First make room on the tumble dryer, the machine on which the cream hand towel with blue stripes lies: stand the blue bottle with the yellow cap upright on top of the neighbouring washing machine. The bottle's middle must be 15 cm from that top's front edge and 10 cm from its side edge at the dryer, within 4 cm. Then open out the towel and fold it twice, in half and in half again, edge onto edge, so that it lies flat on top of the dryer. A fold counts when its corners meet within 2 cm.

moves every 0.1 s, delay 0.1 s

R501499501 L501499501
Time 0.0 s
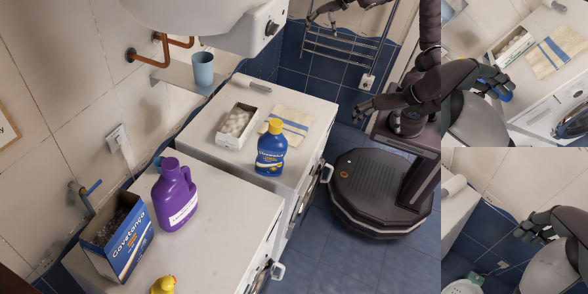C547 R622694619500600500413500549114t515476637i521609641m504609641r487610636l472611618e736648631 L634692455500600500587500451114t515524637i521391641m504391641r487390636l472389618e735659478

hold
L499498503501498501500
L495497506501496502500
L491495510502493503500
L486494514504490503500e499492513
L481493518506486504500e498489517
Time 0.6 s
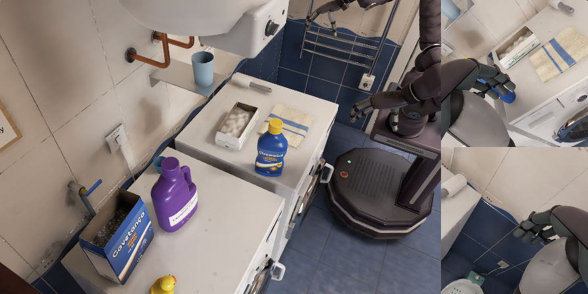C547 R622694619500600500413500549114t515476637i521609641m504609641r487610636l472611618e736648631 L632691457498600502589503455114t515524637i521391641m504391641r487390636l472389618e735658479

L475493521508483505500e497487521
L471494524509480507500e497487523
L467495525511478508500e496486525
L463497526514475508500e494486527
L460499525516474509500e491486528
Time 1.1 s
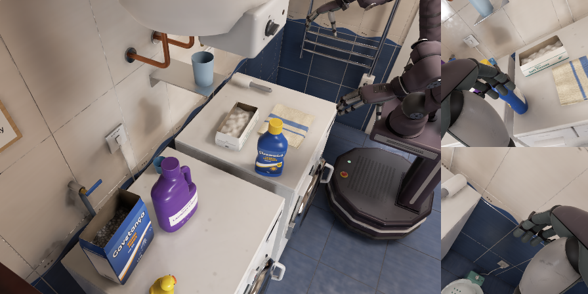C547 R622694619500600500413500549114t515476637i521609641m504609641r487610636l472611618e736648631 L620689467488598513597514482114t515524637i521391641m504391640r487390636l472389618e734653488

L458503523518472509500e488486528
L458506519520471510500e485487528
L458510514522470510500e482487527
L460514508523469511500e480489526
L462518502524468511500e478490524
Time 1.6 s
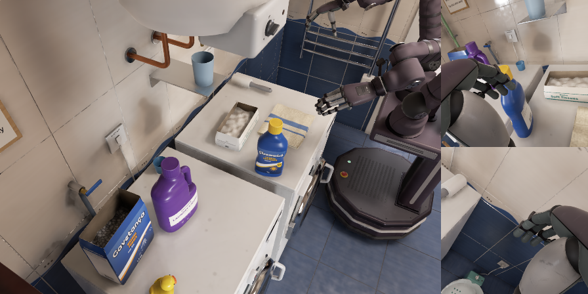C547 R622694619500600500413500549114t515476637i521609641m504609641r487610636l472611618e736648631 L601691476467589530593525528114t515524637i521391641m504391640r487390636l472389618e728647500

L467521495524468511500e477492521
L472523489524468512500e476494518
L478525483523469512500
L484526479522470512500
L490526475520472512500
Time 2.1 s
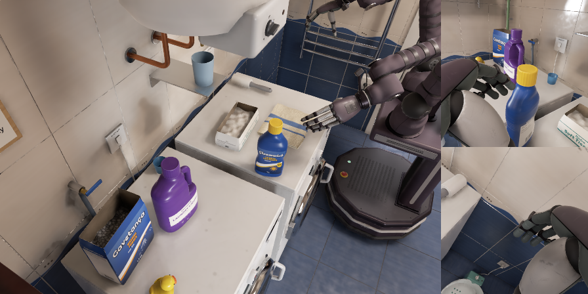C547 R622694619500600500413500549114t515476637i521609641m504609641r487610636l472611618e736648631 L586699472438570536565520573114t515524637i521391641m504391640r487390636l472389618e718644508

L496525473518473512500
L501523473516475511500
L505520474514478510500e482499504
L507517477512481509500e485500503
L508514481509485507500e487500502
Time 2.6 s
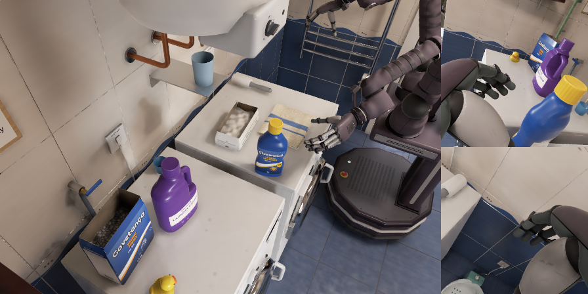C547 R622694619500600500413500549114t515476637i521609641m504609641r487610636l472611618e736648631 L583709461417550524531506595114t515524637i521391641m504391640r487390636l472389618e710643511

L507510485507488506500e491501501
L506507490504492504500
L504504494502495502500
hold
hold
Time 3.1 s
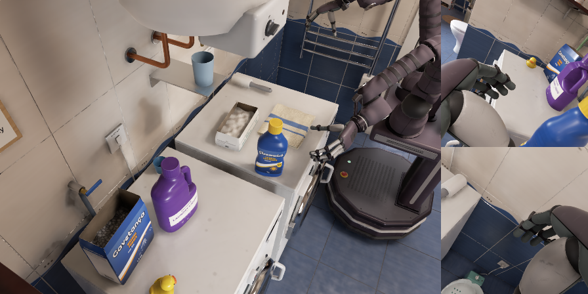C547 R622694619500600500413500549114t515476637i521609641m504609641r487610636l472611618e736648631 L585712455411542515517500599114t515524637i521391641m504391640r487390636l472389618e706644511

hold
hold
hold
L502498501
L503497501
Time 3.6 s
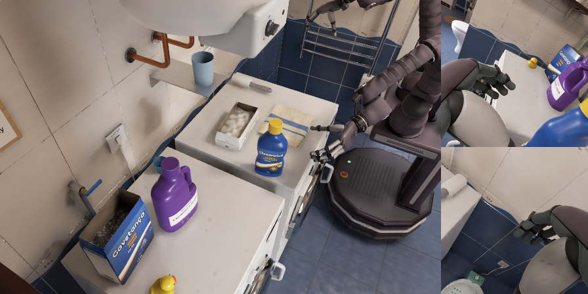C547 R622694619500600500413500549114t515476637i521609641m504609641r487610636l472611618e736648631 L585713455411543515517500599114t515524637i521391641m504391640r487390636l472389618e706644511

hold
hold
L502498501
hold
hold
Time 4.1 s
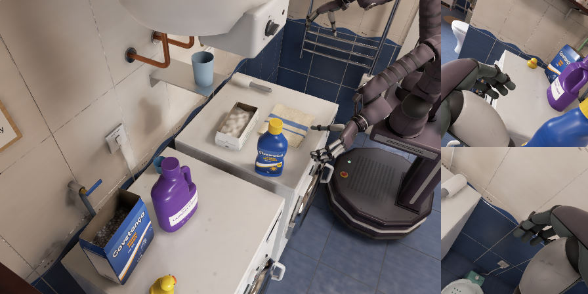C547 R622694619500600500413500549114t515476637i521609641m504609641r487610636l472611618e736648631 L585712455411543515517500599114t515524637i521391641m504391640r487390636l472389618e706643511

hold
L486505503t500490502i500512500m500512500r500512500l501509503
L471512505t500489502l501510503
L456519507i500511500m500512500r500512500l500507501
R501500500 L451522508t500494500m500505500r500505500l500504499
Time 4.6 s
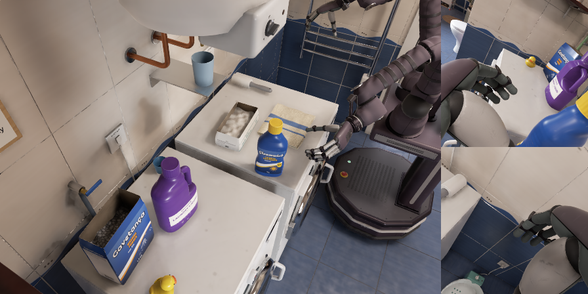C547 R622694619500600500413500549114t515476637i521609641m504609641r487610636l472611618e736648631 L579714456411543515517500599097t515514639i521402641m504402640r488401636l473398621e703644510

L451522508t500495501i500501500m500501500r500503500l500504500
L454520508t500488502i500505500m500502500l500503500
L458519508t500496501i500502500m500501500
L461517508t500493501i500504500m500503500
L466515507t500505499i500499500m500501500
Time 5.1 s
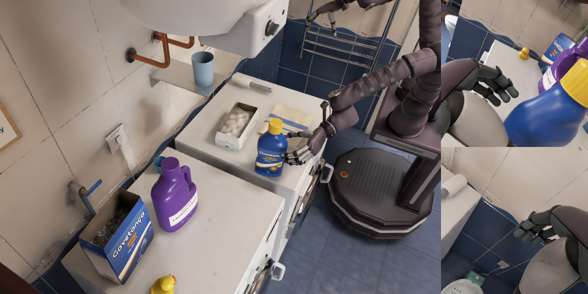C547 R622694619500600500413500549114t515476637i521609641m504609641r487610636l472611618e737648631 L557725459411543515517500599081t515504641i521408641m504407641r488405636l473403621e685653493

L471513506
L482508504m500499500
hold
hold
hold
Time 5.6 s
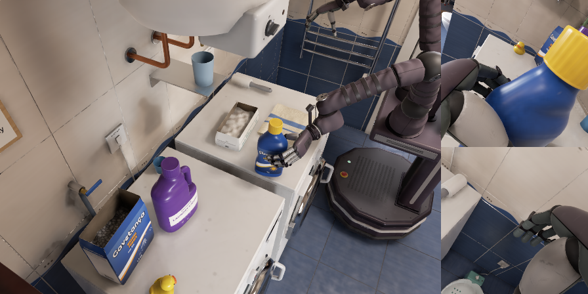C547 R622695619500600500413500549114t515476637i521609641m504609641r487610636l472611618e737648631 L549728461411543515517500599087t515509640i521407641m504407641r488405636l473403621e679658489

Lt500496500i500506500m500506500r500506500l500506500
Lt500490500i500512500m500512500r500512500l500512500
Lt500490500i500512500m500512500r500512500l500511500
Lt500491500i500512500m500512500r500512500l500511500
Lt500491500i500505500m500506500r500510500l500510500
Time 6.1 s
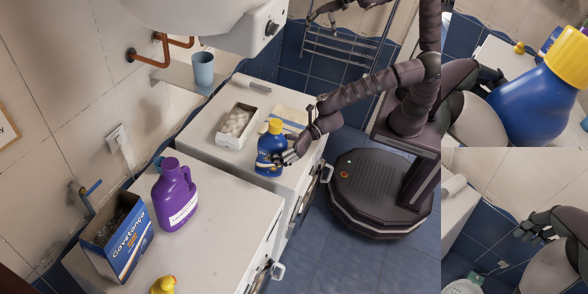C547 R622695619500600500413500549114t515476637i521609641m504609641r487610636l472611618e737648631 L549728461411543515517500599065t515499640i521420641m504419641r488418636l473416621e679658489

Lt500503500i500501500m500505500r500505500l500504500
L501498501t500492500i500506499m500503499l500503500
Lt501478498i499513497m500505498r500503499
Lt502466496i499517496m500508498r500504499
Lm500508498
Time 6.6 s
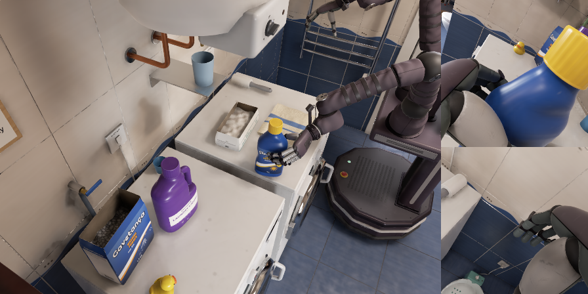C547 R622695619500600500413500549114t515476637i521609641m504609641r487610636l472611618e737648631 L549728461411543515517500599057t515496640i521424640m504423640r487424636l473424621e679658489

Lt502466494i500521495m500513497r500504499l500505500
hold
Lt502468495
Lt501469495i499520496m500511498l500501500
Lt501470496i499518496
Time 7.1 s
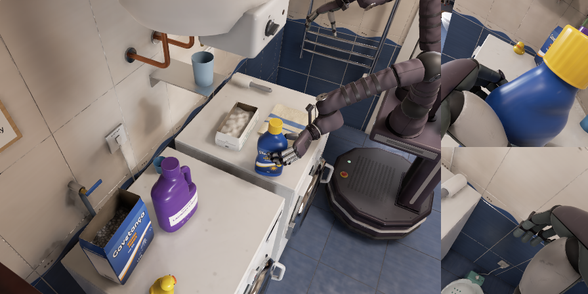C547 R622695619500600500413500549114t515476637i521609641m504609641r487610636l472611618e737648631 L549728461411543515517500599056t515496640i521424640m504424640r487425636l473427621e679658489

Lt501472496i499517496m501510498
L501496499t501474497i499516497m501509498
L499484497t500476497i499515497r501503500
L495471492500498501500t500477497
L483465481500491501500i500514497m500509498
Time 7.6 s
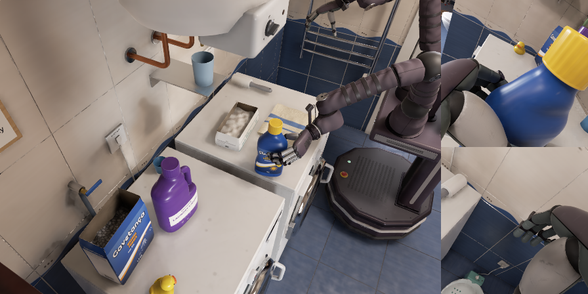C547 R622695619500600500413500549114t515476637i521609641m504609641r487610636l472611618e737648631 L548726460411543515516500599057t512496640i520425641m504424641r487424636l472426621e679657489

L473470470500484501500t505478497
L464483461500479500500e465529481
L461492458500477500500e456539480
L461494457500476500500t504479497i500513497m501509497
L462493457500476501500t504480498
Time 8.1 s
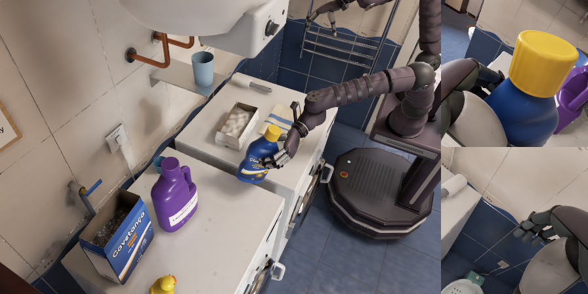C547 R622695619500600500413500549114t515476637i521609641m504609641r487610636l472611618e737648631 L535720445410543493492500600056t514496640i521425641m504423641r488424636l472427621e670665485

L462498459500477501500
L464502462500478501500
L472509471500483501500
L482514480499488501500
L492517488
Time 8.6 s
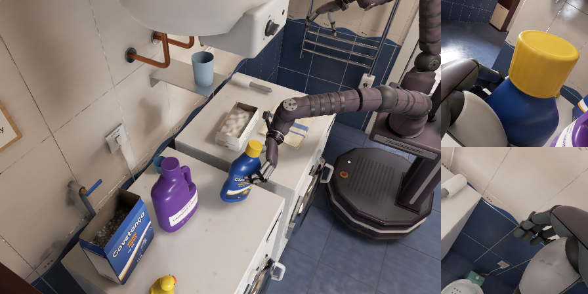C547 R622695619500600500413500549114t515476637i521609641m504609641r487610636l472611618e737648631 L520724427417544465461500592057t514496640i521425641m504424641r488424636l473427621e645692485

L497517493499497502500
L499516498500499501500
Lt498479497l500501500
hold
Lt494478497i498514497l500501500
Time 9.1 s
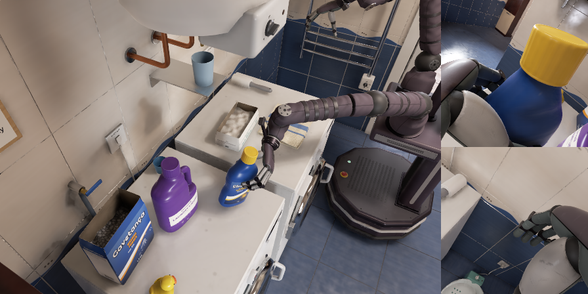C547 R622695619500600500413500549114t515476637i521609641m504609641r487610636l472611618e737648631 L519726425417541462458500591056t522495640i522424641m505424640r488426636l473428621e642696486

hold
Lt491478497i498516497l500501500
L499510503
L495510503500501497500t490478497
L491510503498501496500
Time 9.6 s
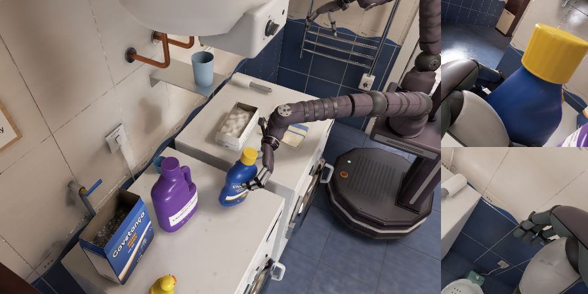C547 R622695619500600500413500549114t515476637i521609641m504609641r487610636l472611618e736648631 L518726425417541462458500591056t521495640i522423641m505424640r488426636l473429621e641697486

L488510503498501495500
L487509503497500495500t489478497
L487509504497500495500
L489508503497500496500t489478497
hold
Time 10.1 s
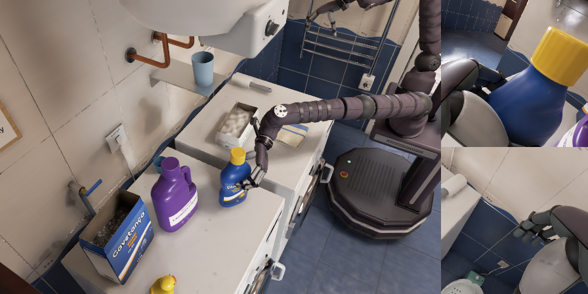C547 R622695619500600500413500549114t515476637i521609641m504609641r487610636l472611618e737648631 L513727426420545460459506591056t518495640i521424641m504424640r488426636l473429621e634707493

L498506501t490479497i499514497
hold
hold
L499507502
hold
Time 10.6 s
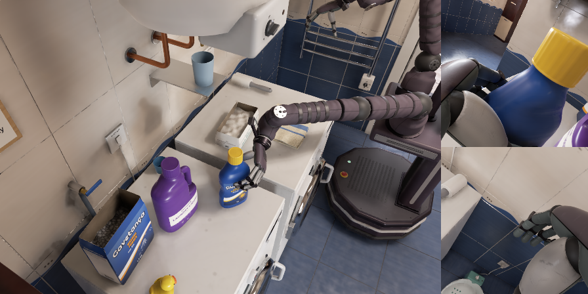C547 R622694619500600500413500549114t515476637i521609641m504609641r487610636l472611618e737648631 L512727425420545460458507591056t517495640i521424641m504424640r488425636l473429621e634709494

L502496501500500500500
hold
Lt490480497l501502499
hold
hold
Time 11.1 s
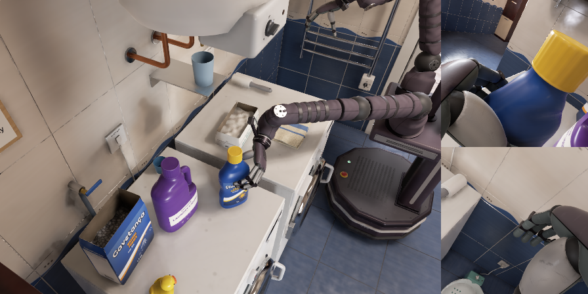C547 R622695619500600500413500549114t515476637i521609641m504609641r487610636l472611618e737648631 L512726425420545460458506591056t514496640i521424641m504424640r488425636l473428621e634708494

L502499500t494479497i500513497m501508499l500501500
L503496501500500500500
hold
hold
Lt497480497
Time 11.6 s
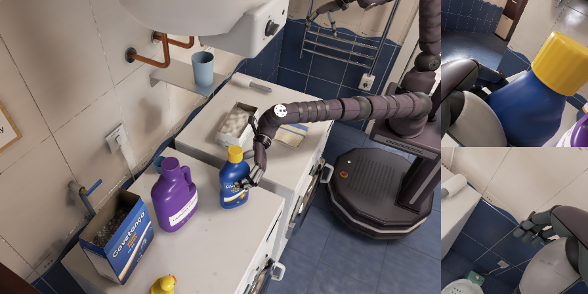C547 R622694619500600500413500549114t515476637i521609641m504609641r487610636l472611618e737648631 L512726425420545460458506591056t512496640i522425641m505423641r488424636l473427621e634708494

hold
L501499500t498485499i499510498m500506499r501503499l500501500
Lt499495500i500503500m500502500r500501500
Lt500501500i500499500m500499500r500499500l500499500
Lt500502500i500497500m500497500r500497500l500497500
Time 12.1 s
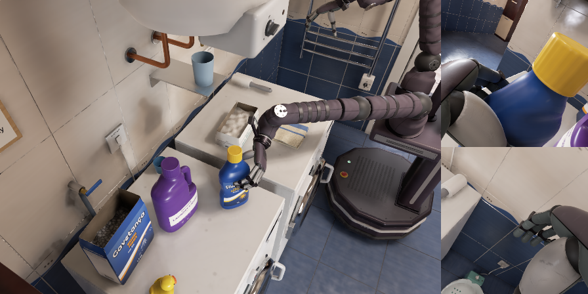C547 R622694619500600500413500549114t515476637i521609641m504609641r487610636l472611618e737648631 L512726425420545460458506591059t513497640i521424641m505423641r488424636l473427621e634708494

Lt499504500i500495500m500495500r500495500l500495500
L502499501t501514499i500483499m500486500r500485500l500478499
Lt502518499i500474498m500477499r500481500l500474500
Lt502512499i499482498m500484499r500484499
Li500495499
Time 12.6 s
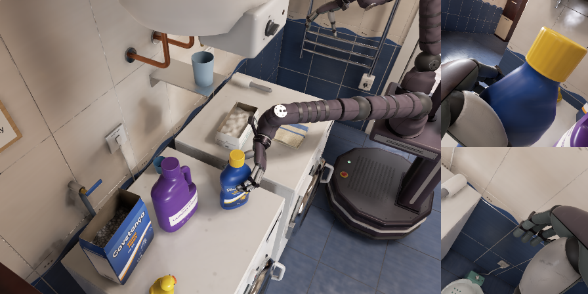C547 R622694619500600500413500549114t515476637i521609641m504609641r487610636l472611618e737648631 L512726425420545460458506591099t514515640i521400640m504402641r488405636l472400621e634708494

Lt501500500i500503501m500501500
hold
L502499501
hold
hold
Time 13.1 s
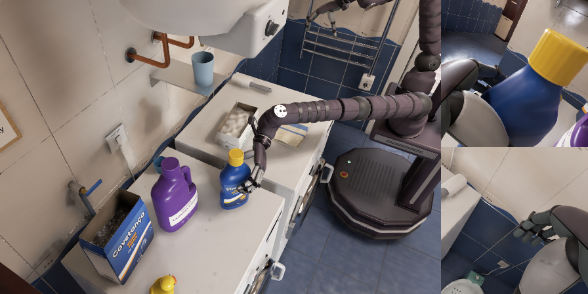C547 R622694619500600500413500549114t515476637i521609641m504609641r487610636l472611618e737648631 L512726425420545460458506591100t515516640i521400641m504400640r487400636l473397621e634708494

hold
hold
L503498501
L509497505499501499500
L517497510
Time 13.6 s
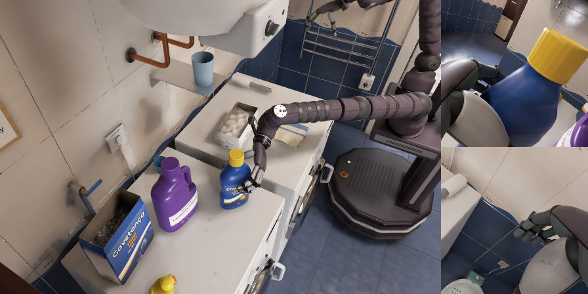C547 R622695619500600500413500549114t515476637i521609641m504609641r487610636l472611618e737648631 L513726426420545460459506591100t515516640i521400641m504400640r487400636l473397621e635707493

L526494514
L538486520
L547478525
L552474534
L552476543
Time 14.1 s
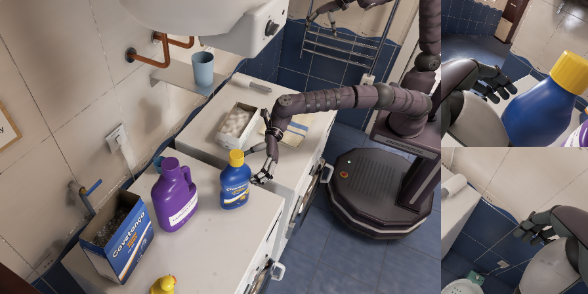C547 R622695619500600500413500549114t515476637i521609641m504609641r487610636l472611618e737648631 L525721433420545460459507591100t515516640i521400641m504400640r487400636l473397621e646688487

L547480550
L543483554
L538486554
L533488549
L522491534
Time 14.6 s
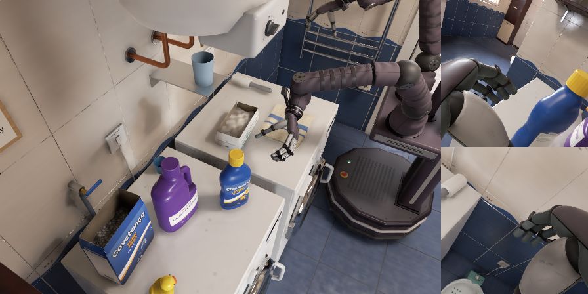C547 R622695619500600500413500549114t515476637i521609641m504609641r487610636l472611618e737648631 L544714453420545460459508591100t515516640i521400641m504400640r487400636l473397621e662667491

L512495518
hold
L501499502500500500500
L501498501
hold
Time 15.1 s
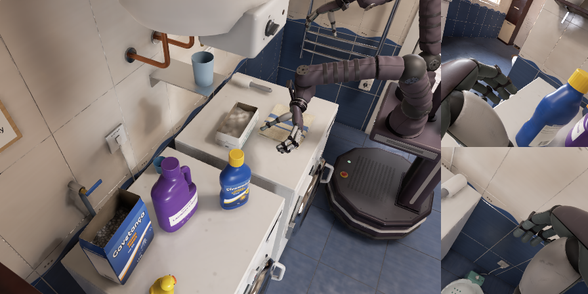C547 R622695619500600500413500549114t515476637i521609641m504609641r487610636l472611618e737648631 L548713459420546460459508591100t515516640i521400641m504400640r487400636l473397621e666663493

hold
Lt500502500i501497500m500498500r500511500l500503501
Lt500505499i502493500m501495500r501543488l498527502
Lt500507498i502492500m501492500r503561462l501562484
Lt500506498i501494500m502493500r503549446l505564453
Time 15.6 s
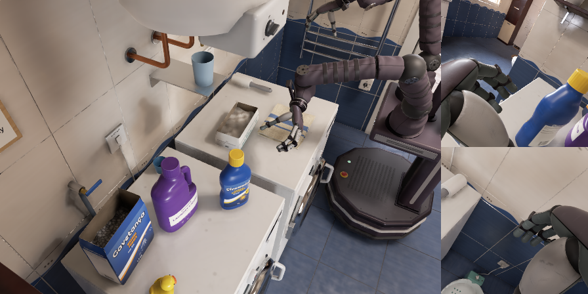C547 R622695619500600500413500549114t515476637i521609641m504609641r487610636l472611618e737648631 L548713459420545460459508591109t515520639i523395641m505397641r488434628l471419624e666663493

Li501497500r503521453l506535447
Ll504507466
Lm500499500r500500490l502498486
Ll501499494
hold
